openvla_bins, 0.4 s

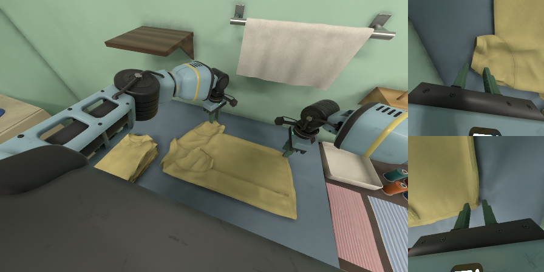R 342 63 567, 0 62 78, 33 -74 59, 27. L 52 -87 690, 0 63 78, -70 56 -44, 33. Base. Head 20 52. Camera 523, 0 -62 -78

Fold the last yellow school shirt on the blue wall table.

128 133 133 128 128 128 63 129 132 132 128 128 128 84 128 128 128 128 128
